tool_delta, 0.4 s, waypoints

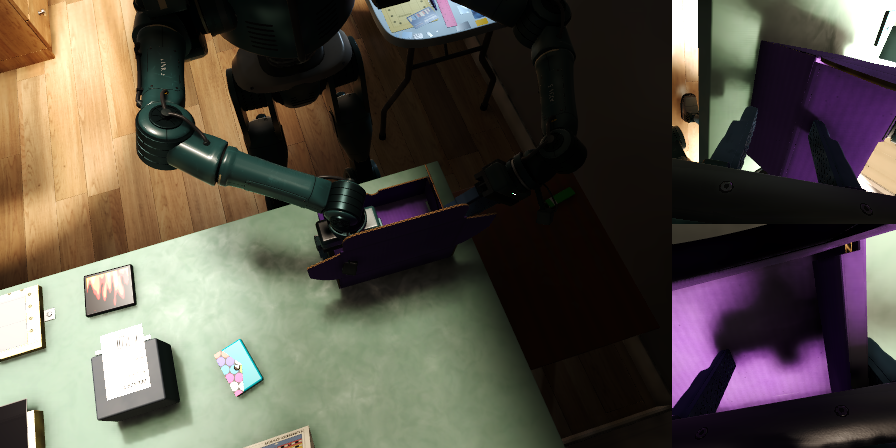R -23 943 348, 2 100 0, -96 2 -27, 99. L 186 881 396, -73 65 -21, -63 -76 -18, 50. Base. Camera 1259, -5 92 39, 100 6 0

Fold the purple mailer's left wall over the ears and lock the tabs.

R499500510497500500501 L501515527517500499511
